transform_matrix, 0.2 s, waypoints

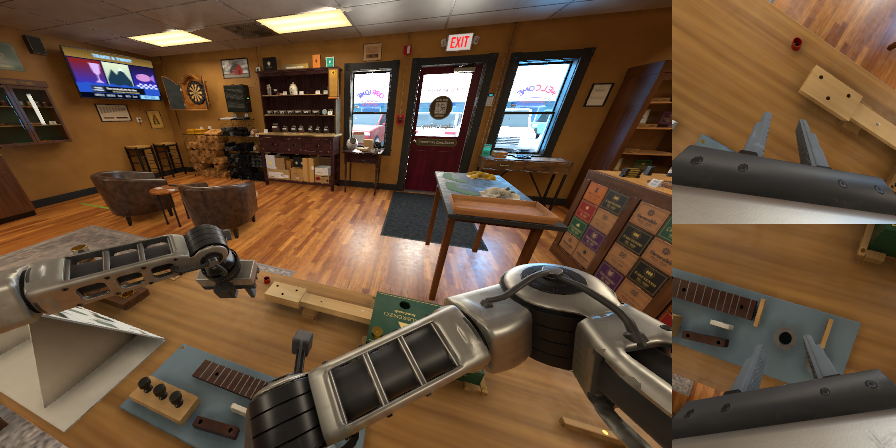R 300 111 72, 37 16 -92, 38 -93 -1, 51. L 508 321 114, 41 8 -91, 21 -98 1, 35. Base. Camera 130 17 515, 88 16 -44, 18 -98 0
right matrix: 0.850 0.377 0.366 0.300 0.344 -0.926 0.156 0.111 0.398 -0.007 -0.917 0.072; gripper: 0.051
left matrix: 0.889 0.208 0.409 0.508 0.192 -0.978 0.082 0.321 0.417 0.005 -0.909 0.114; gripper: 0.035
base: 0.000 0.000 0.000

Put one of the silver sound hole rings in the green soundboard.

right matrix: 0.847 0.378 0.375 0.308 0.347 -0.926 0.150 0.113 0.404 0.003 -0.915 0.048
left matrix: 0.889 0.207 0.408 0.508 0.190 -0.978 0.082 0.321 0.416 0.005 -0.909 0.113
